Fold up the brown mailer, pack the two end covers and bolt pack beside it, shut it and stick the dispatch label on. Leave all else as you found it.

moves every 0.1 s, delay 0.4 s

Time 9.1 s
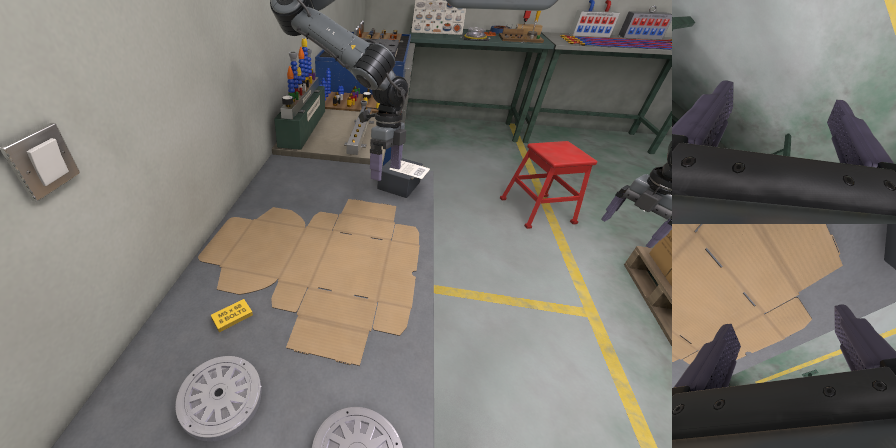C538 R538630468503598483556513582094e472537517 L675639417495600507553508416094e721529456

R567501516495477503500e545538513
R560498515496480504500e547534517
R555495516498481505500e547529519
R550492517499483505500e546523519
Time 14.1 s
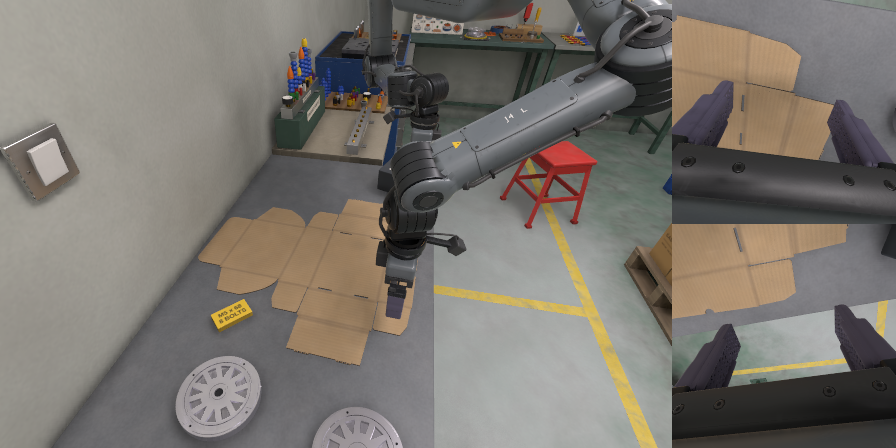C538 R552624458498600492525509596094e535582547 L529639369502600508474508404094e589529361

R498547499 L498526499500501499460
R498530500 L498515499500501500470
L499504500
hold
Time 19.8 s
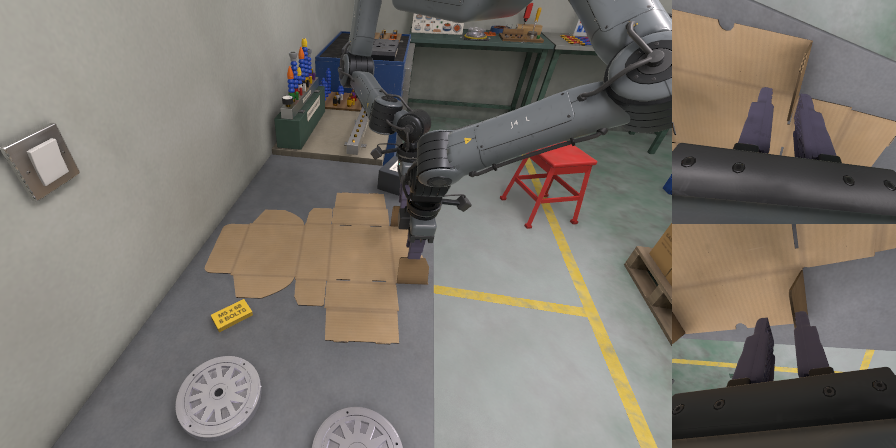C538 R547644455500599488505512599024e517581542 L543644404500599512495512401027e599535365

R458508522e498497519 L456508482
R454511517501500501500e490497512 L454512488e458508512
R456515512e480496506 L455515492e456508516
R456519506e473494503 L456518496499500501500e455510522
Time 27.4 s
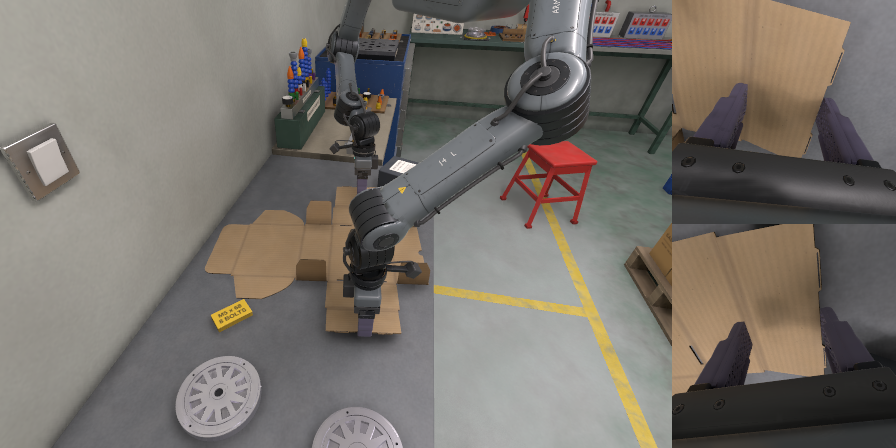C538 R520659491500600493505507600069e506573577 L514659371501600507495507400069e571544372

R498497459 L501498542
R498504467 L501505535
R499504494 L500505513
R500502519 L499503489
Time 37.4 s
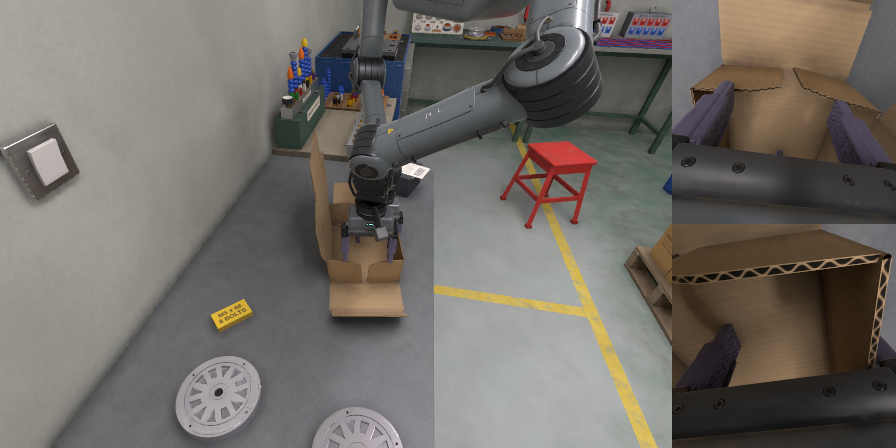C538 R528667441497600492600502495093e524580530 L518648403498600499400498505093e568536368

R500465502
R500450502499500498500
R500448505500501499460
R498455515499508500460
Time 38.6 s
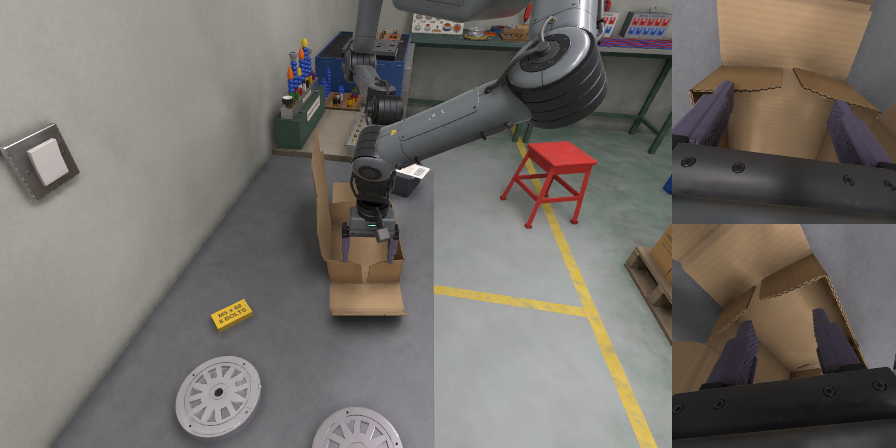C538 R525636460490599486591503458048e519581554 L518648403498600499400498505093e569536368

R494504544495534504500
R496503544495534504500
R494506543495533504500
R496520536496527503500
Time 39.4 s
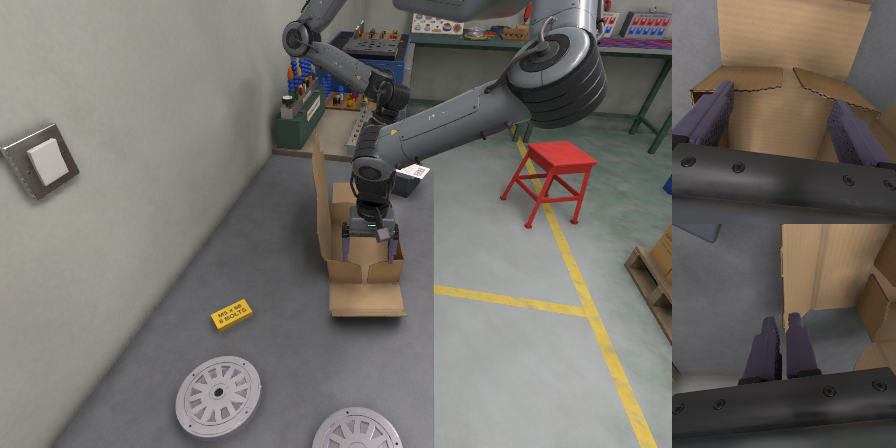C538 R520639498465593493510496401012e474561553 L518648403498600499400498505093e569536368

R499521500
R498509495
R499503491
R499500485499500500500
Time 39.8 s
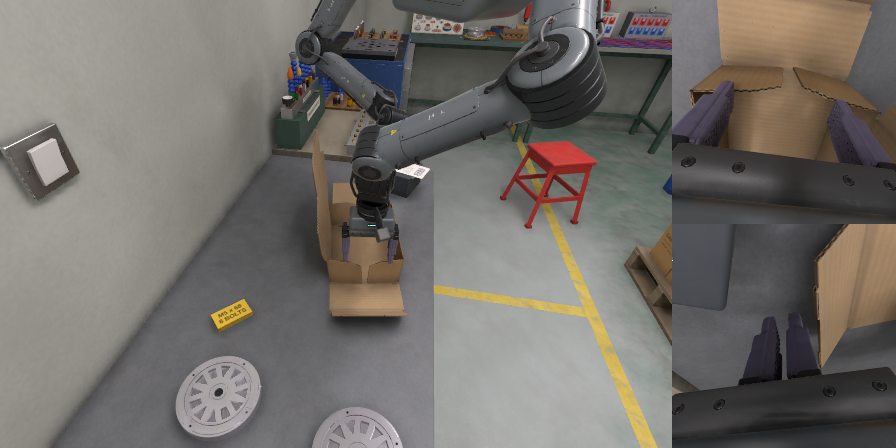C538 R521659503462593497497496400012e485569559 L518648403498600499400499505093e569536368

R498499480497499500500
R497498479495498500500
R497496482493497501500
R498490486492497501500
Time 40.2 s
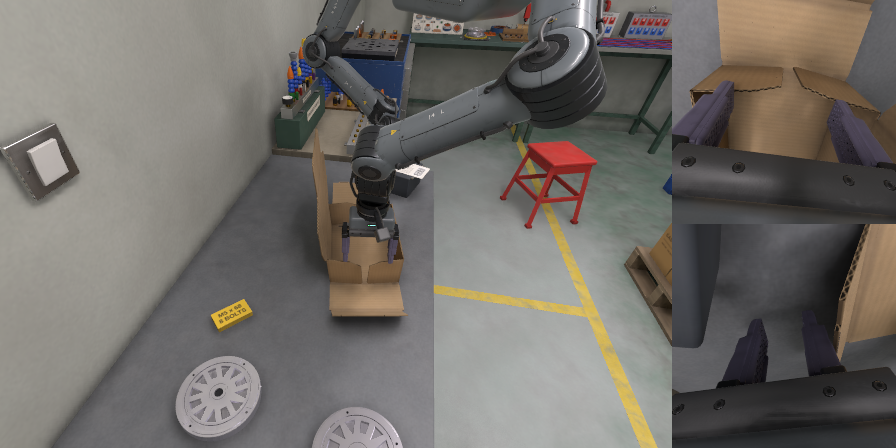C538 R520662499462593497497495400043e488570559 L518648403498600499400499505093e569536368

R498484490492497500500
R498479489492497500500e478488483
R497477484491497500500
R497478476491496500500
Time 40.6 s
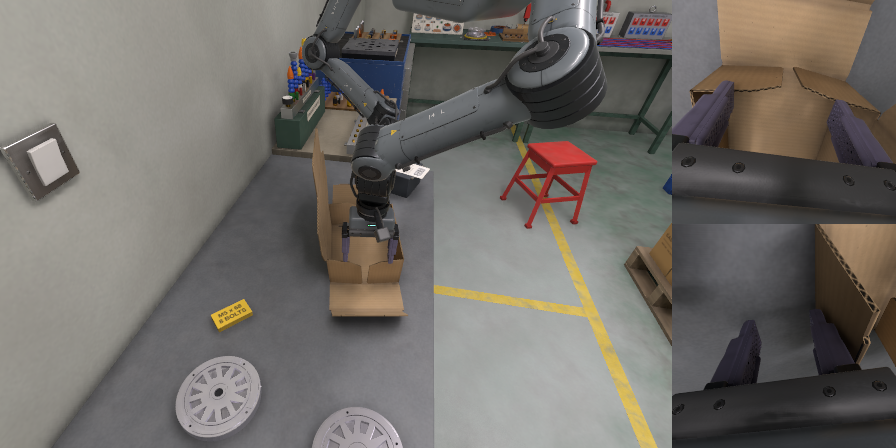C538 R519660490462592487501486401049e488571555 L518648403498600499400499505093e569536368

R497482472492497501500
R496486469493498501500
R496489467493498501500
R496496470495498500500
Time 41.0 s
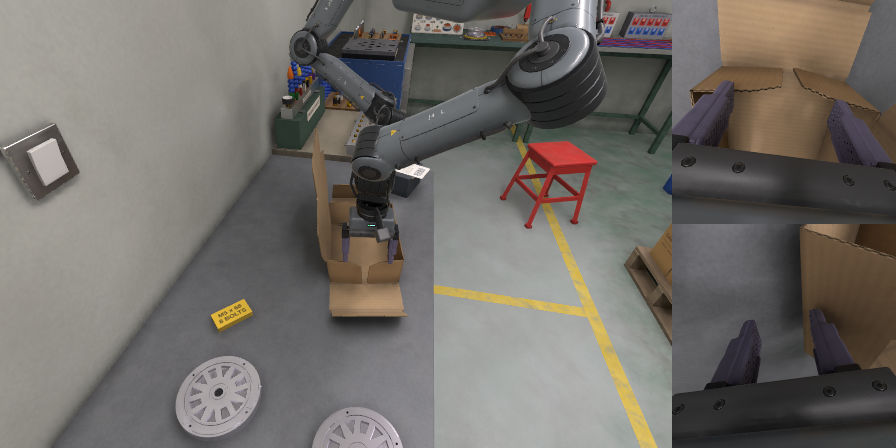C538 R519651483463589474506474404049e479566548 L518648403499600499400499505093e569536368

R497502472498499500497
R498505478503501500500
R499506481507503500492
R499509486513505500500
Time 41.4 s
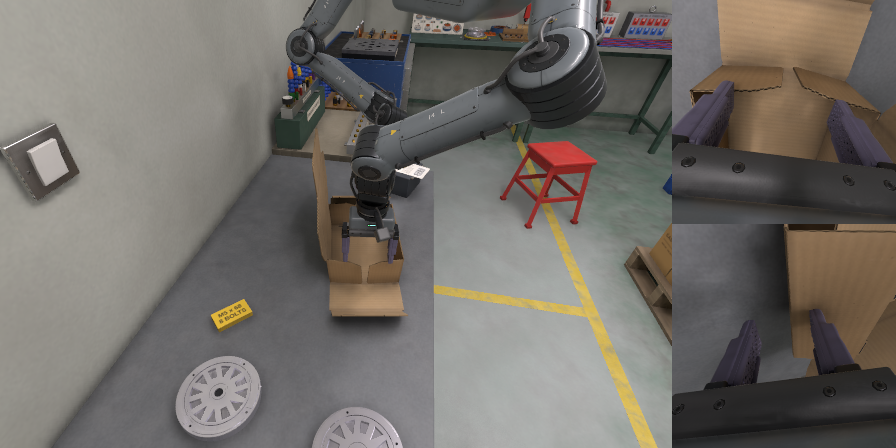C538 R518645469463585463510464407049e477565542 L518648403499600499400499505093e569536368

R499511487517507500492
R501514493516507500500
R502515498514506499491
R502513503512504499500
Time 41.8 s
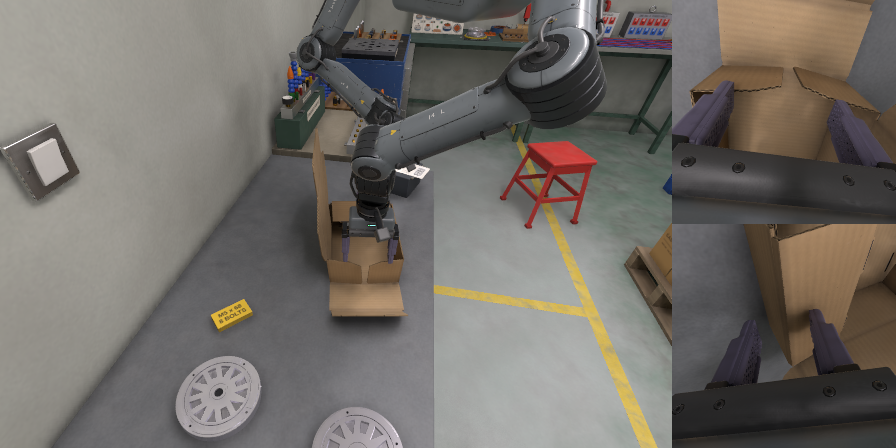C538 R518647459463588469507470405042e485570542 L518648403499600499400499505093e569536368

R502513503508503500500
R501522503506503500500
R501529503505502500500
R501525505504501500500
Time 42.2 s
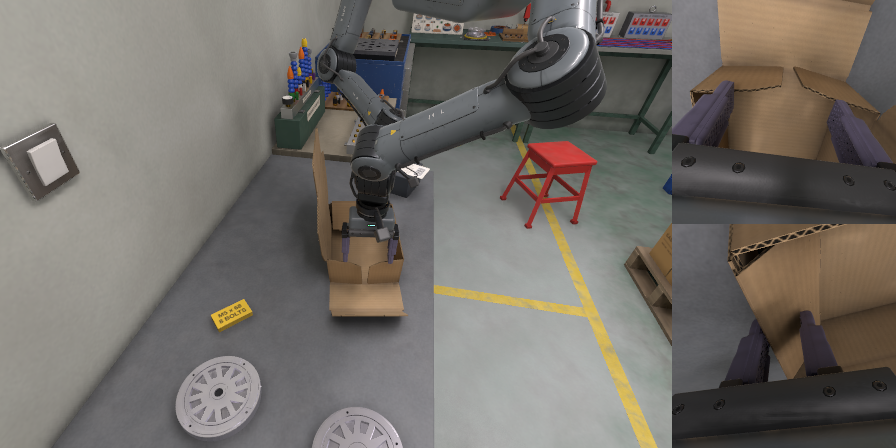C538 R518652456462592494498493400033e500576537 L518648403499600499400499505093e569536368

R500519506503502500500
R499513506503502500500
R499511506503501501500
R499508506
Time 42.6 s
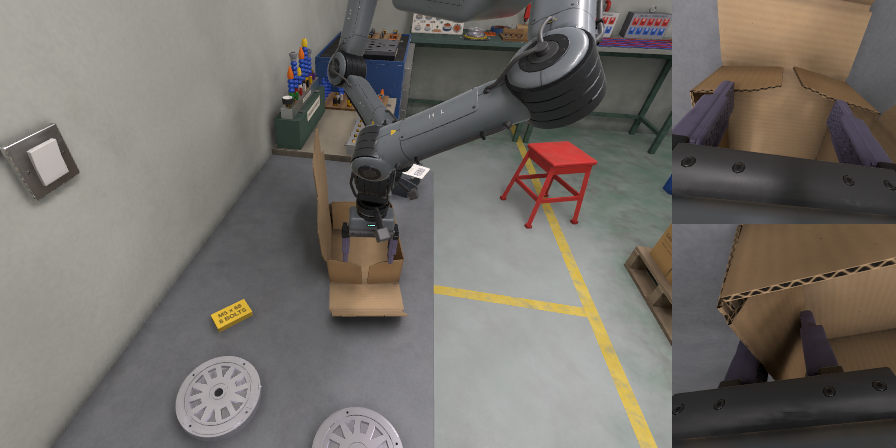C538 R519660457463593504494502400033e508578533 L518648403499600499400499505093e569536368

R499500502500500500500 L499500502500500500500
hold
hold
R500500500 L501502500
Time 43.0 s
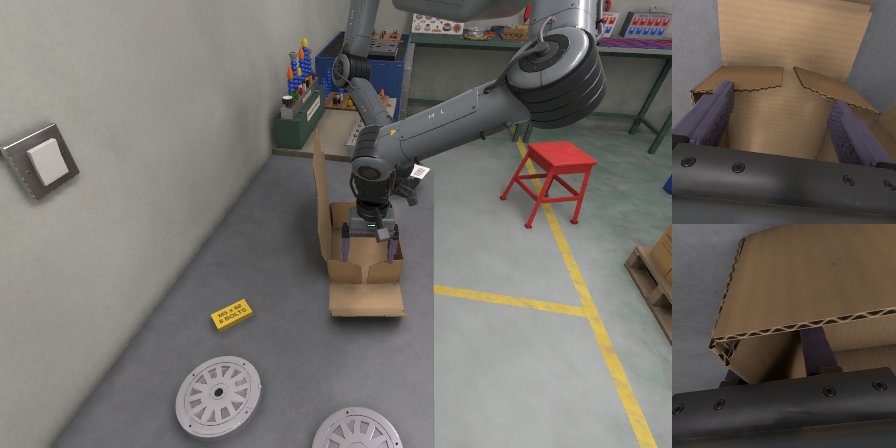C538 R519664457464593508493505400032e511579532 L518648403499600499400499505093e569536368

hold
R500501501 L501503500
R500504502501500502500 L502507501501500499500
R500507503502501502500 L503511502501500498500
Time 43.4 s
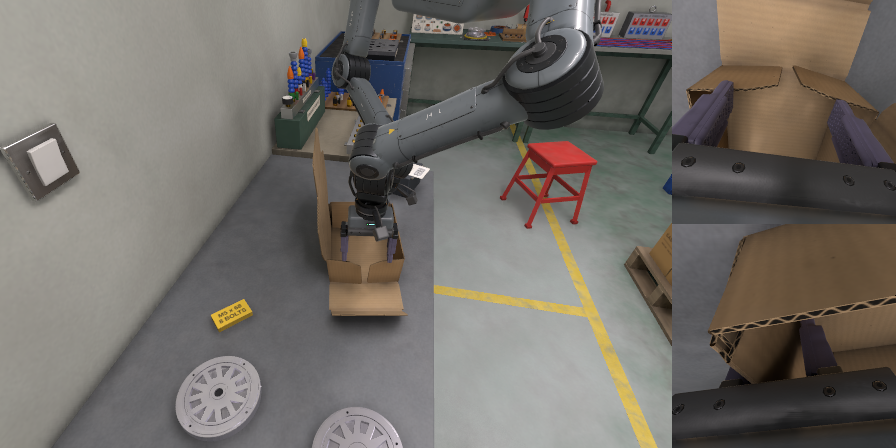C538 R519664458464593507493505400032e511579533 L517648404499600499400499505094e568536368

R500508503 L503512503
R500507503
hold
hold
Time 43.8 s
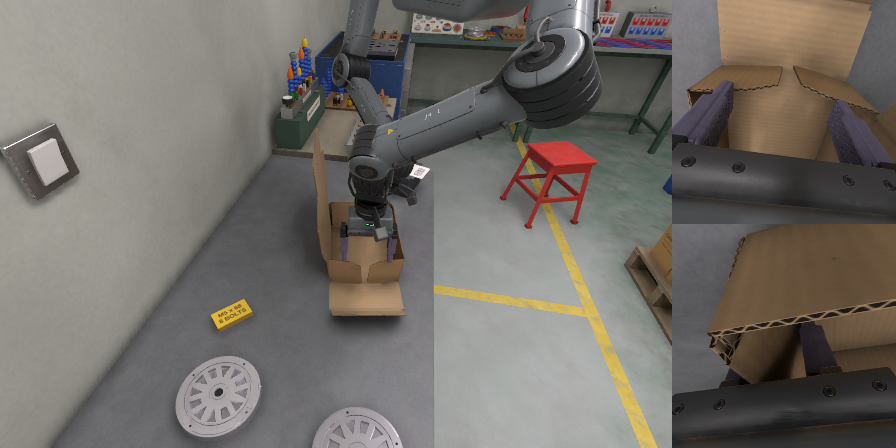C538 R519664458463593507493505400032e511579532 L517648404500600499400500505094e568536368

hold
L505491499501505499460
L507472495500511501460
L505469485497521504460
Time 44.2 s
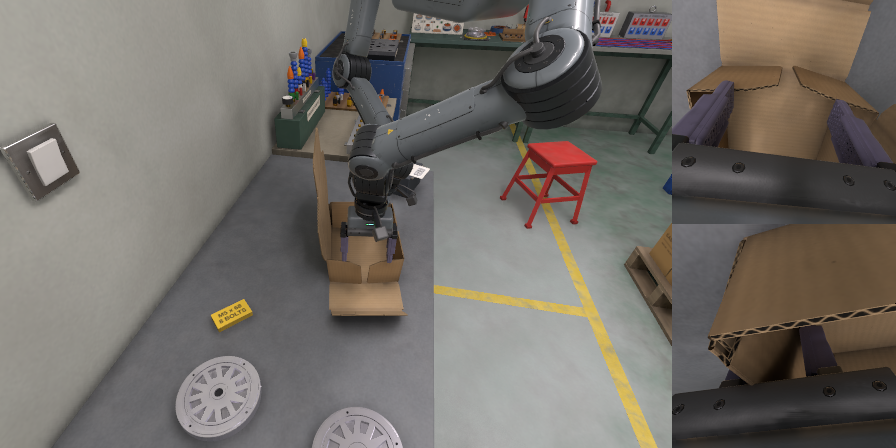C538 R519664458464593508493506400032e512579533 L517648404499600499400499505093e568536369

R499506502501500503500 L505479479496530506460
L503488474495534507460
L500493469495534507460e524480489
L497497465495534507460e522481491
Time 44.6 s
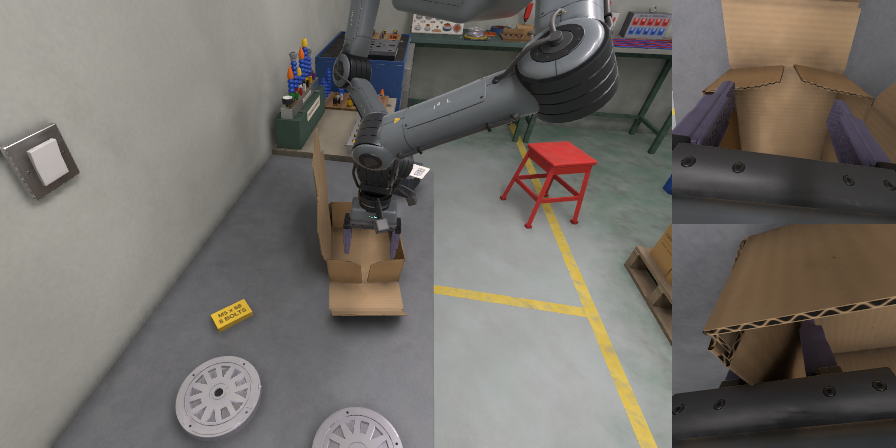C538 R519664458465593508492506400032e512579532 L519640402497600498402498517084e570533366

L494501461495534508460
L493503460495535508474
L492503460494535508500
L492503461494534508500
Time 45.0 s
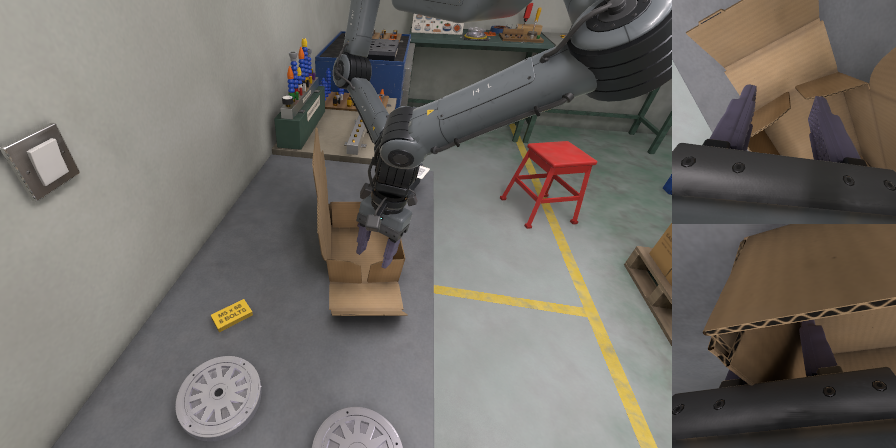C538 R519664458464593509493506400032e512579532 L519636389485599495423491564046e580524360

L493506462495533508500
L495519468496528507500
L497534477496521505500
L498546489498512502500
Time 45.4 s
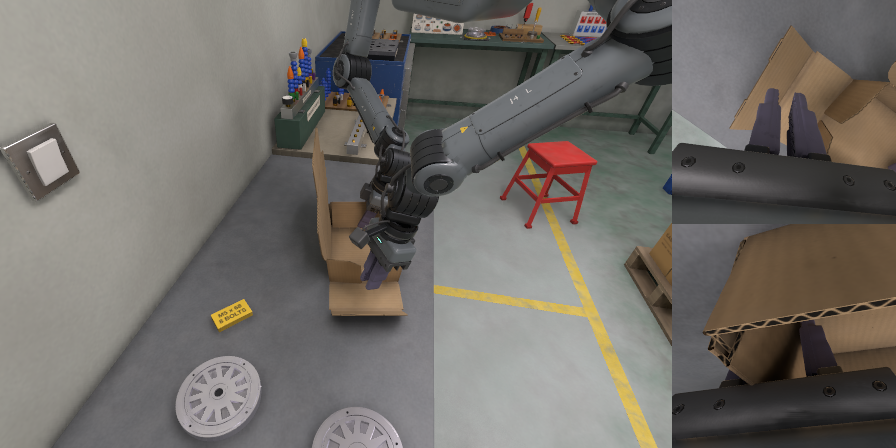C538 R519664458464593508493506400032e512579532 L515637372471596499467491594013e589519358

L500549497499504501538
L501538502
L502522503
L501510506e492505503
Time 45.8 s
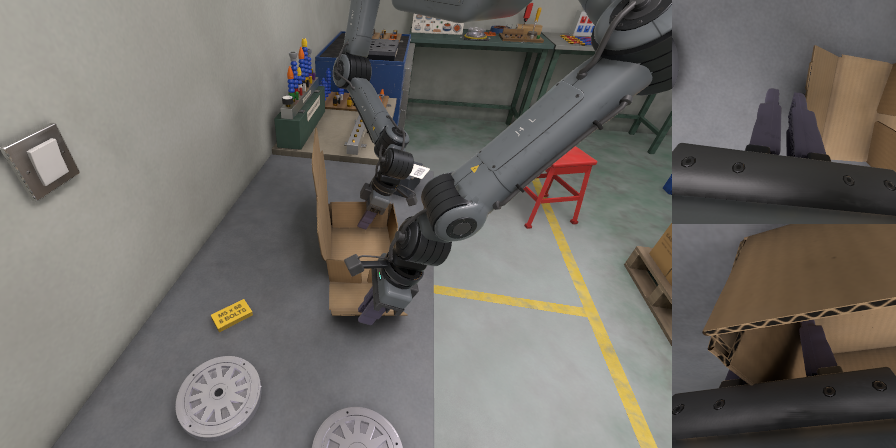C538 R519664458464593509493506400032e512579532 L513647359463593506505496600013e587522359

L501504511e496500501
L500501518501500499500
L502501523502500499500
L501499523505502500500
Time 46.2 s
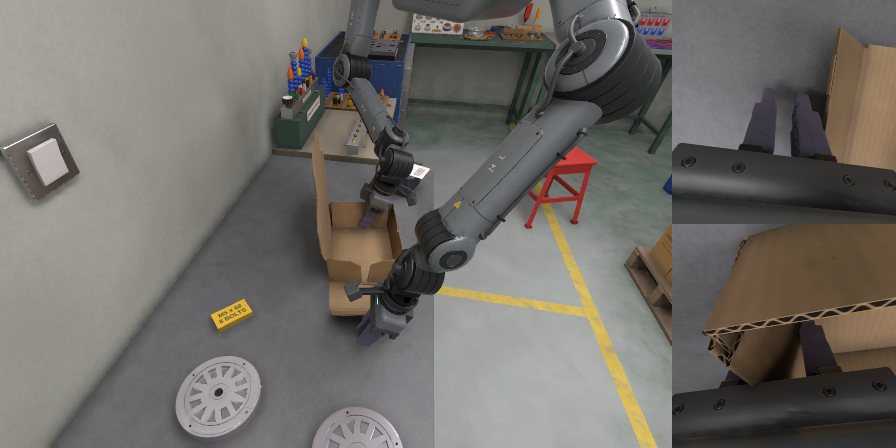C538 R519664458464593509493506400032e512579532 L513661359463592506507496600027e580533364

L501496520507503500500
L500490514508503500500
L500485511509504499500
L501480513509504499500
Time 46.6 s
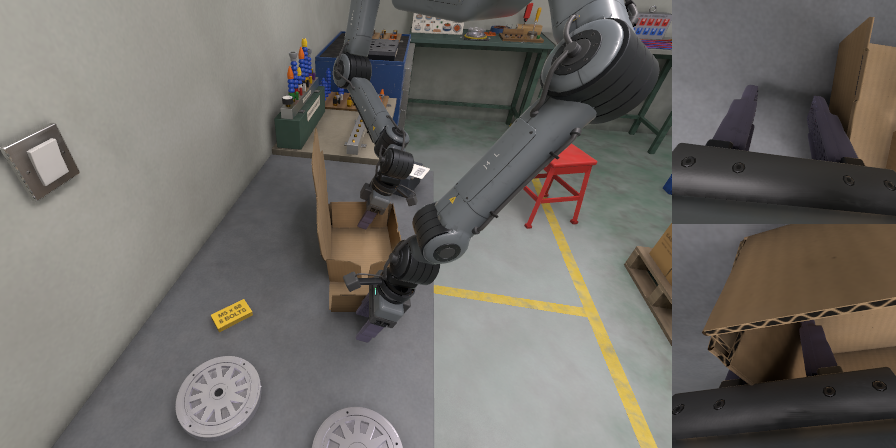C538 R519664458464593509493506400032e512579532 L513662368463592509507493600050e579533364

L501478519508503500500
L501480525509503500500
L501482530509504499500
L502486534508504499500
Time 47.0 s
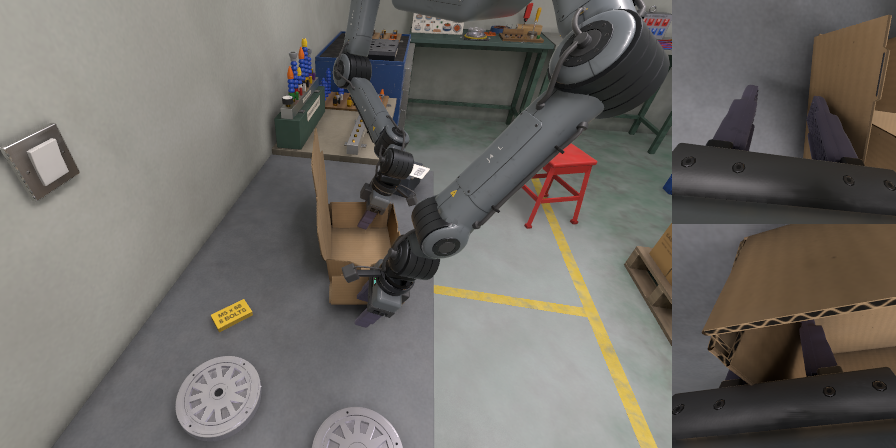C538 R519664458464593509493506400032e512579532 L513656374465591522513481597050e580530363

L503491534507503500500
L503498532505501500500
L502503529502501500497
L503505525498499500500
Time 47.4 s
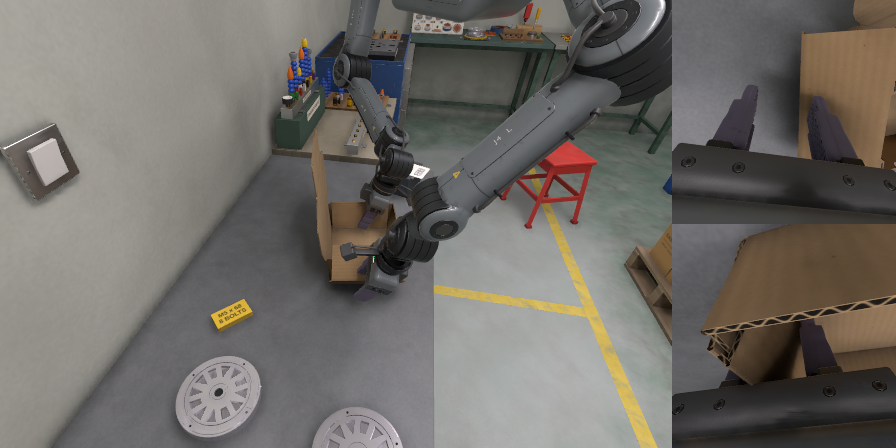C538 R519664458464593508493506400032e512579532 L513647385467588535517469593050e582526361

L504507520493497500491
L505511517487495500500
L505514516483494500500
L505516511483494500500
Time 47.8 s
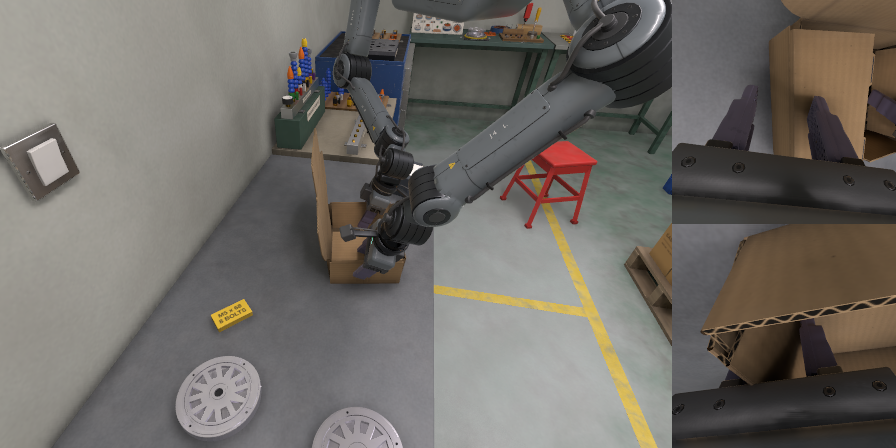C538 R519664458464593508493506400032e512579532 L513646398467585541519464591051e583526361

L505516504485494500490e490512506
L504514498488495500500
L504514498491497500500
L503523498493498500500
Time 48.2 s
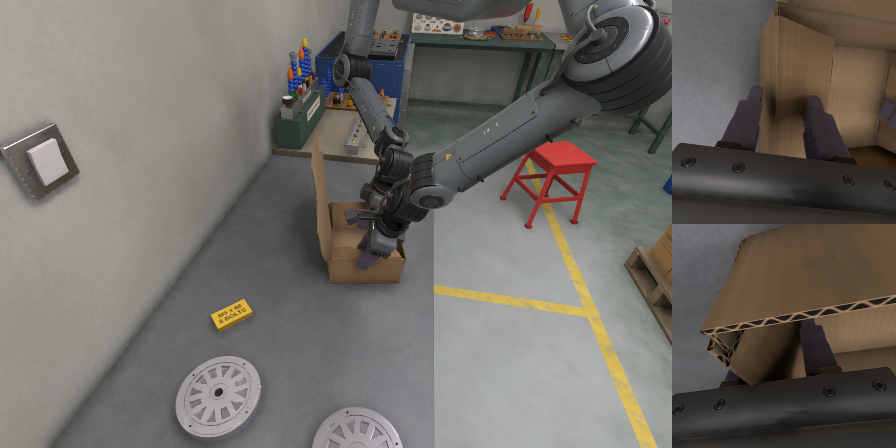C538 R519664458464593508493506400032e512579532 L515650406464591521512482598042e583529362

R499505503501500503497 L501528497494498500497
R500499503 L502521492492497499500
R500493504 L502510488490496499500
R501492510504501501500 L501502483491496500500
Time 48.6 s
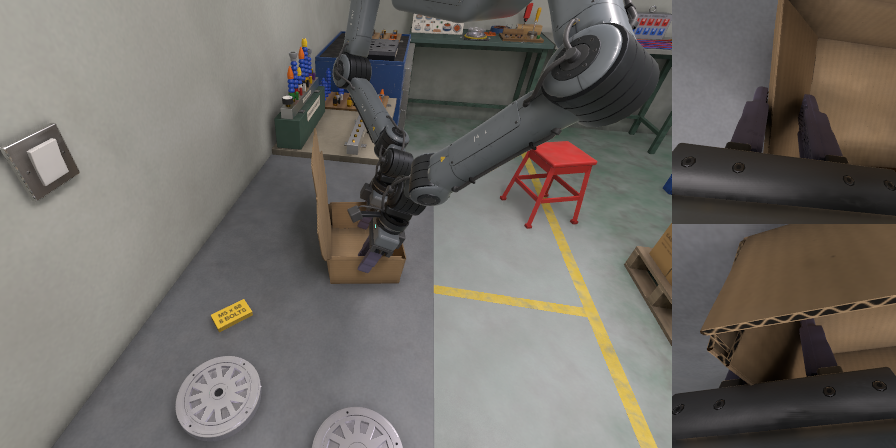C538 R519664458464593509493506400032e512579532 L515655406462592503505499600033e580534364

R501493514506503500500 L500500482493498500500
R500497512505503501500 L499499485495499500500
R499500508503501501500
hold
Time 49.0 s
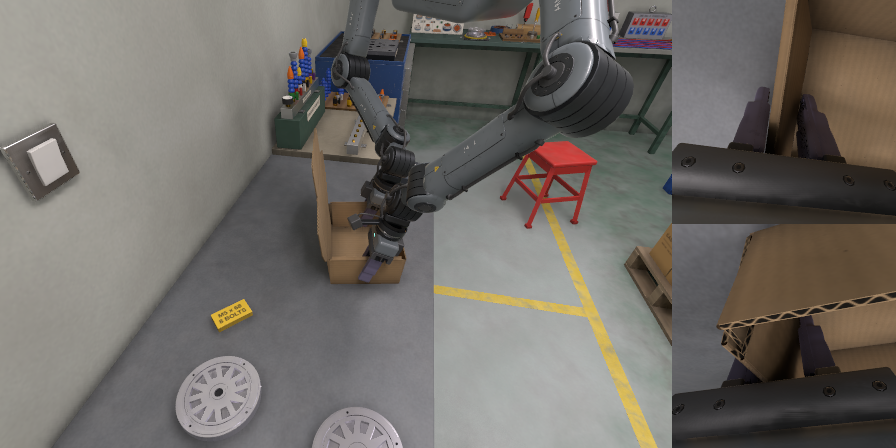C538 R519662459463592510492507401030e511579532 L516661403462592493501508600030e577539368

L500501491
hold
R500500500500500500500 L500500500500500500500
hold
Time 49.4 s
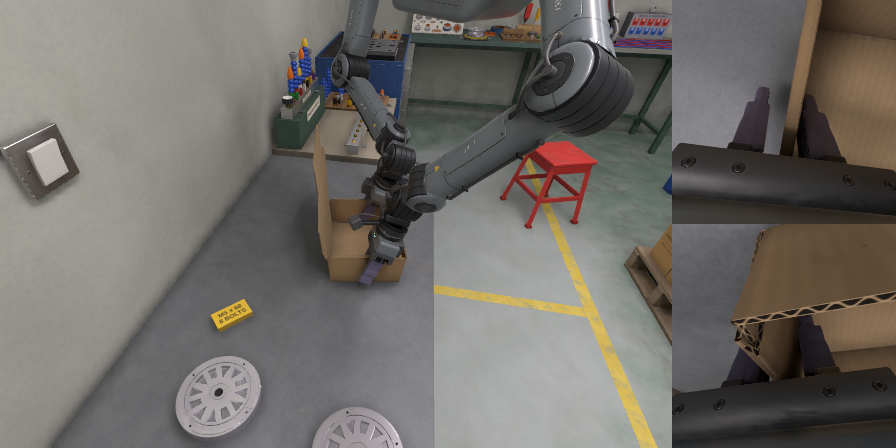C538 R519661462463592514491512401030e510579533 L516661401462592490500511599030e577539368

hold
hold
hold
R499501504501501500500 L499500489497499500500
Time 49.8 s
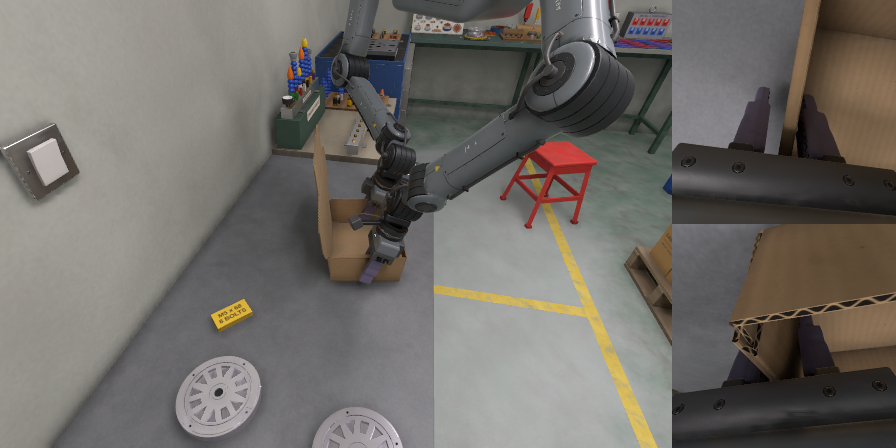C538 R519660461463592514491511401029e510579533 L516661402463592491501510599029e577539368

R499502507502502500500 L499501484496499501500
R499507506 L498506486
R499512506 L500512488497499500500
R499514507 L500513489
R499513506 L500515488
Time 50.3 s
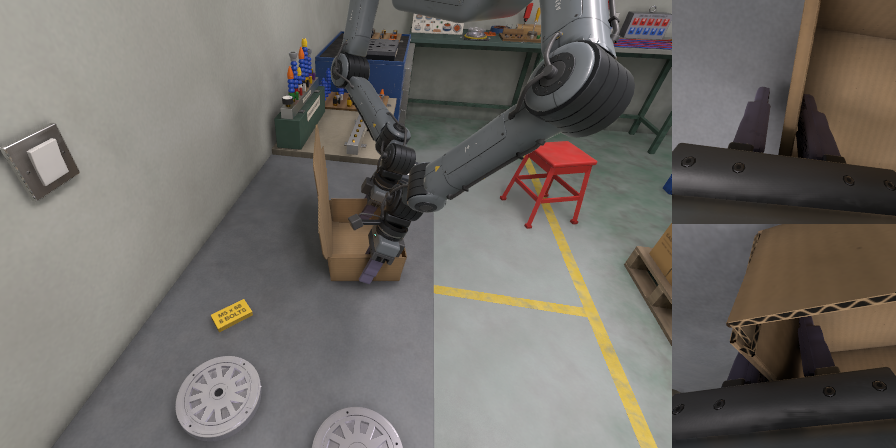C538 R519661462463592514491512401030e510579533 L516661401463592490500511599030e577539368

R499514507 L500516488
R499515507 L499518488
R498514507 L499517488
R498513507
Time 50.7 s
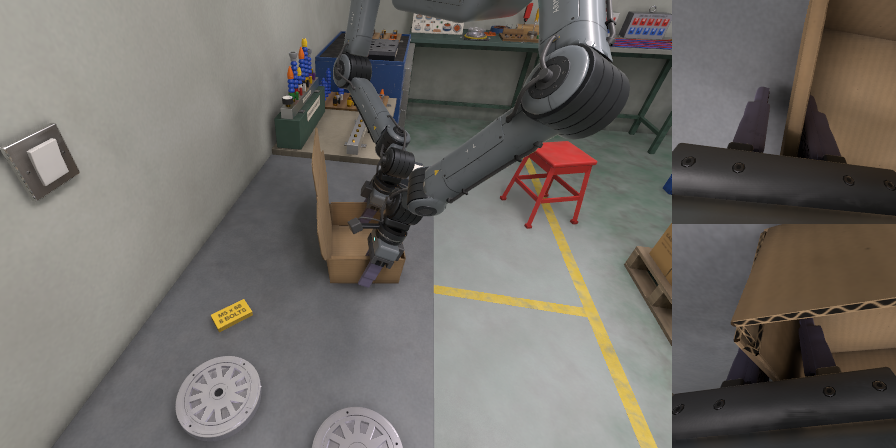C538 R519664462464592514491512401030e512579532 L516663401462592490500511599031e576540369

hold
hold
hold
hold
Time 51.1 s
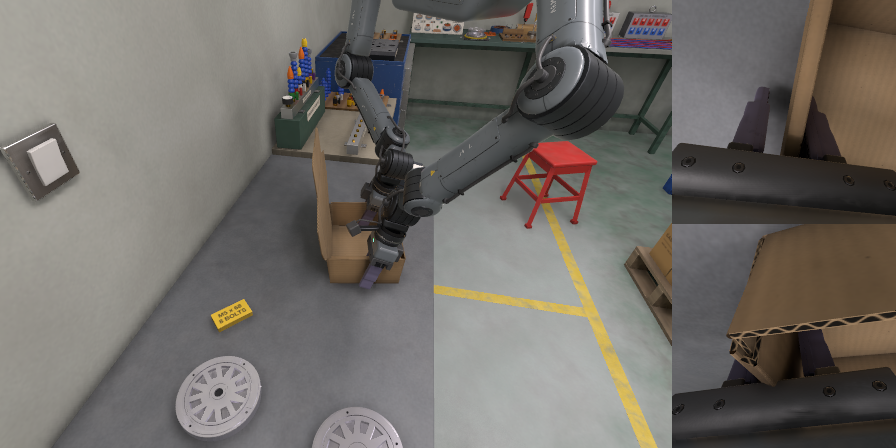C538 R520665461466593513491511401030e513579533 L516664401465593490500511599030e575541369

hold
hold
hold
hold
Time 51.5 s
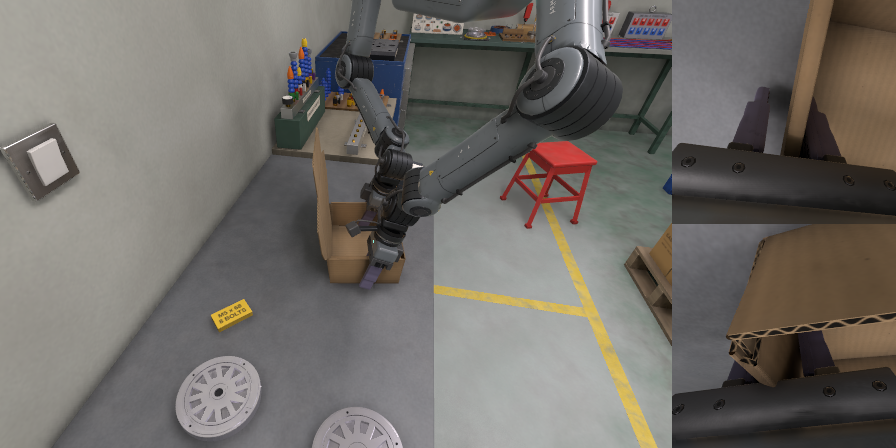C538 R520665461467593513491511401029e514580533 L516665401466594490500511599030e575541369

hold
hold
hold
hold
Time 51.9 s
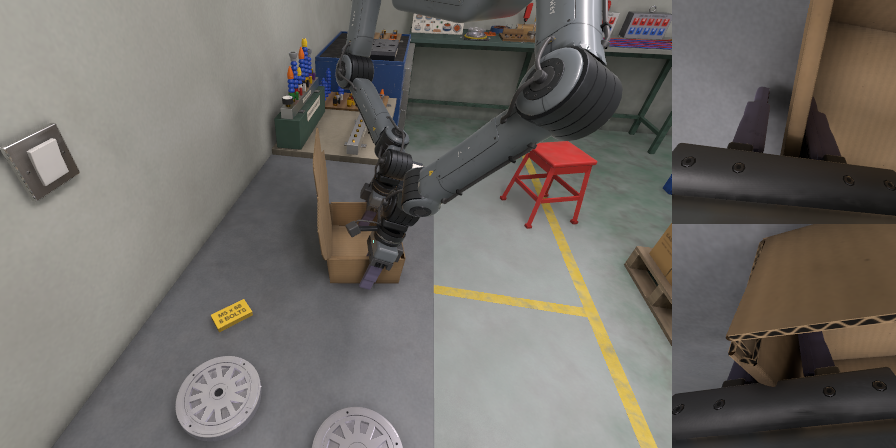C538 R520665461467593514491511401029e514580533 L516665401466594490500511599030e575541369

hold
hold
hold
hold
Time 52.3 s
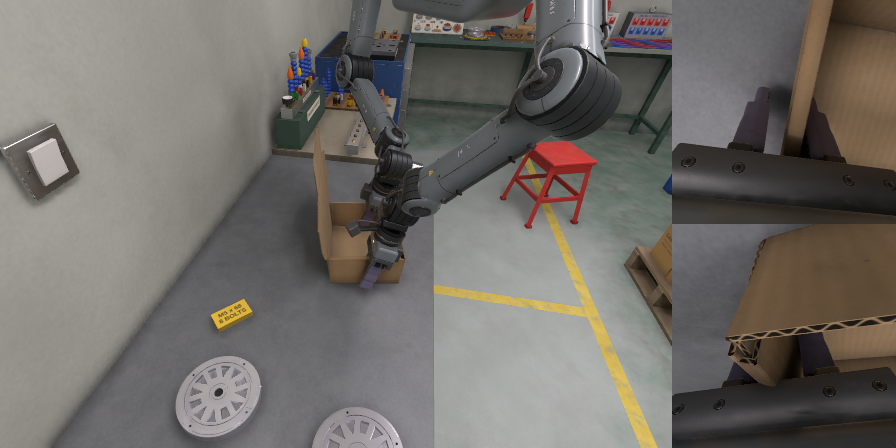C538 R520665461467593514491511401030e514580533 L516665401466594489500511599030e575541369

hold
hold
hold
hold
